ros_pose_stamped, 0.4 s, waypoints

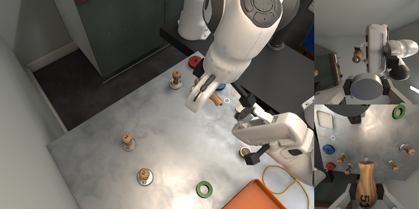R 502 25 281, 4 -12 -99, 99 12 2, 33. L 470 143 255, 20 -88 44, -9 43 90, 50. Camera 823 163 796, -33 -34 -88, -71 70 0
right_pose: {position: {x: 0.5020, y: 0.0249, z: 0.2806}, orientation: {x: 0.664, y: 0.745, z: -0.033, w: 0.053}}
right_gripper: {position: 0.0334}
left_pose: {position: {x: 0.4701, y: 0.1430, z: 0.2550}, orientation: {x: 0.527, y: 0.062, z: 0.094, w: 0.842}}
left_gripper: {position: 0.0504}

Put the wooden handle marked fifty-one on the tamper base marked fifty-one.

right_pose: {position: {x: 0.4909, y: 0.0486, z: 0.3013}, orientation: {x: 0.621, y: 0.779, z: -0.055, w: 0.066}}
right_gripper: {position: 0.0000}
left_pose: {position: {x: 0.4703, y: 0.1429, z: 0.2552}, orientation: {x: 0.527, y: 0.062, z: 0.094, w: 0.842}}
left_gripper: {position: 0.0401}
